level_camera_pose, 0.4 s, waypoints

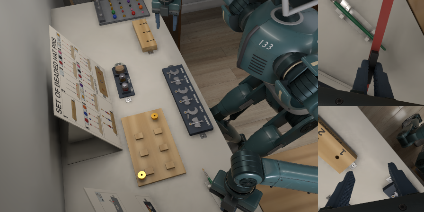R 10 711 1011, -1 100 0, 98 1 -22, 60. L 161 751 251, -4 100 -6, 83 0 -56, 11. Base. Camera 843, -2 78 63, 100 3 0
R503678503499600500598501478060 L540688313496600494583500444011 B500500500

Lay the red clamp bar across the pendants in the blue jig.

L532688338494600497547500412008
